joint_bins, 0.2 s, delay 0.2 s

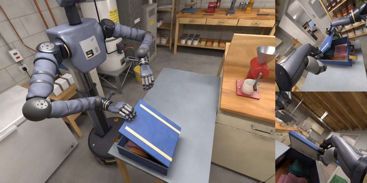R joints 70 48 -125 120 -43 -83 122, 518 -166 255, 76 8 -64, 64 7 77, 15, tips 16 32 124, 21 62 125, 4 62 125, -13 62 122, -28 67 109. L joints 57 49 -74 123 44 -44 29, 473 46 292, 17 -22 -96, -61 74 -28, 35, tips 15 -21 125, 21 -72 125, 4 -72 125, -13 -72 122, -28 -74 109. Torso joints 864. Base. Camera 856 -552 854, -46 62 -64, 84 53 -9

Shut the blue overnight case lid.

120 125 127 122 119 123 132 35 128 128 128 128 128 128 128 128 128 128 128 128 128 128 128 128 128 128 128 128 128 128 95 128 128 128 128 128 128 128 128 128 128 128 128 128 128 128 128 128 128 128
